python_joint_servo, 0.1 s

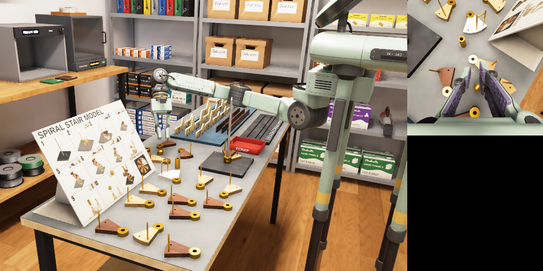R joints 28 87 -76 70 -65 101 -84, 761 165 105, -36 39 -85, 74 67 0, 18. Torso joints 608. Base. Camera -26 1309 604, 44 -83 -34, -88 -48 4
arm.servo_j([0.483, 1.525, -1.318, 1.225, -1.132, 1.768, -1.462])
arm.gripper.move(0.018)
torso.move(0.608)
base.move(0.000, 0.000, 0.000)

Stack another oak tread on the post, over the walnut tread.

arm.servo_j([0.347, 1.556, -1.333, 1.048, -1.161, 1.785, -1.549])
